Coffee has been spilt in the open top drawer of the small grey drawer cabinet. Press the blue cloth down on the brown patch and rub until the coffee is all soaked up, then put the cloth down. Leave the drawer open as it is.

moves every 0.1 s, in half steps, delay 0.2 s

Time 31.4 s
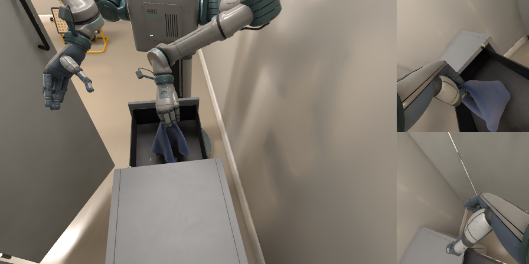C551 R424594355538550422409533476093t515490622i521603619m504605623r487605619l472601598e376533457 L481642379515598489494512599000t515453618i518438622m503443622r488446620l473444607e547554409

L507398431495504475500e491468518
L506400429495504475500e486474513
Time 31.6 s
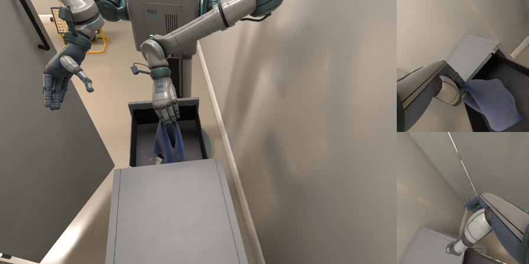C551 R424594355538550422409533476093t515490622i521603619m504605623r487605619l472601598e376533457 L482631372523596487496514599000t515453618i518438622m503442622r488446620l473444607e548550412

L509410423495504475500e484484505
L510416413495506475500e482494500
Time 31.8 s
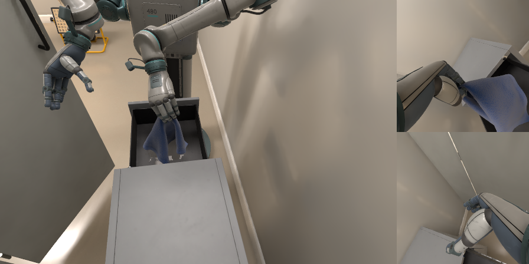C551 R424594355538550422409533476093t515490622i521603619m504605623r487605619l472601598e376533457 L483620364532594485499516599000t515453618i518438622m503442622r488446620l473444607e547546414

L513436403496508478500e481510488
L514458392497508480500e480524478
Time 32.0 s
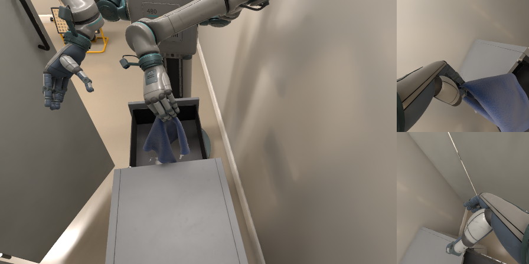C551 R424594355538550422409533476093t515490622i521603619m504605623r487605619l472601598e376533457 L484608353542589483503517598000t515453618i518438622m503442622r488446620l473444607e545544414

L518490385497508485500e479536471
L519520383496508491500e479548466
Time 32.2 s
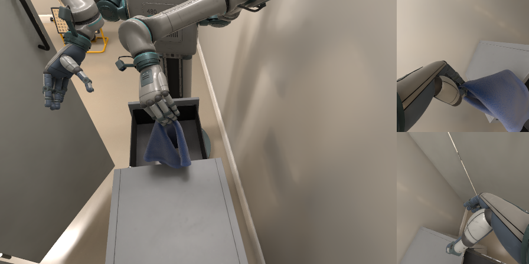C551 R424594355538550422409533476093t515490622i521603619m504605623r487605619l472601598e376533457 L486603345547586481507518598000t515453618i518438622m503442622r488446620l473444607e544545414

L518550394498508495500e481556467
L514574410499508497500e478560468
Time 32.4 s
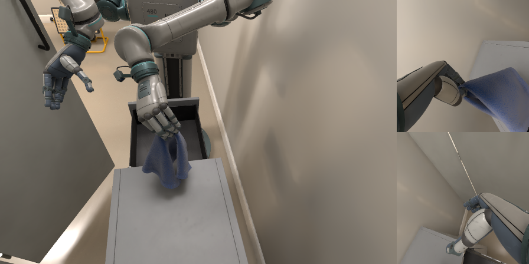C551 R424594355538550422409533476093t515490622i521603619m504605623r487605619l472601598e376533457 L488603332551584480510518598000t515453618i518438622m503443622r488446620l473444607e541548411

L510596433496506498500e479560471
L506612454e479560475
